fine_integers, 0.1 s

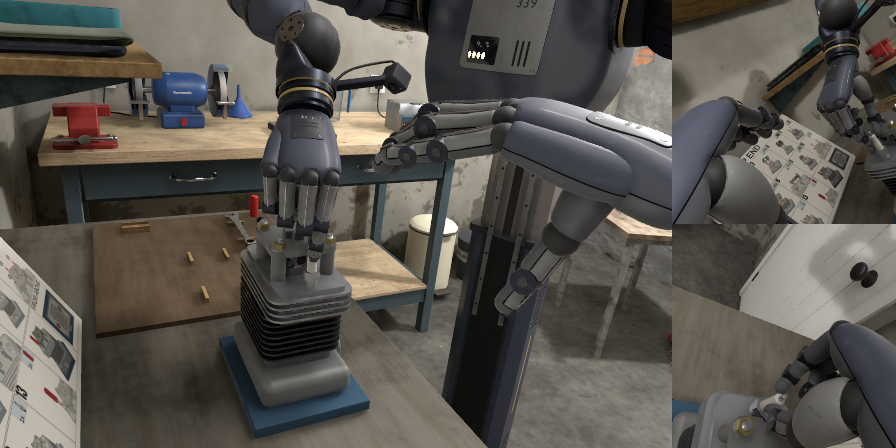R 526 10 1070, 4 3 -100, 71 70 5, 3, tips 17 35 124, 15 62 125, 7 44 74, -10 40 66, -21 39 60. L 593 196 1166, 3 -65 -76, -4 76 -65, 96, tips 15 12 123, 21 -106 124, 4 -107 125, -13 -107 121, -28 -103 103. Base. Camera 895 335 1286, -73 -58 -36, -65 76 7
52595,953,106983,12006,28780,700,290,1662,3479,12351,1535,6173,12521,651,4364,7432,-957,4029,6646,-2125,3876,5987,59329,19575,116563,-692,29322,-10746,9600,1529,1243,12293,2128,-10584,12418,438,-10659,12496,-1264,-10689,12148,-2785,-10299,10301,0,0,0

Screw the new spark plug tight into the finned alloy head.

52764,892,106968,8577,30109,893,679,1362,2979,12451,1583,6176,12550,665,4349,7420,-958,4031,6658,-2102,3881,6011,59379,19570,116575,-691,29327,-10741,9600,1575,1163,12349,2129,-10597,12427,391,-10605,12541,-1261,-10687,12151,-2807,-10467,10251,-17,0,-2
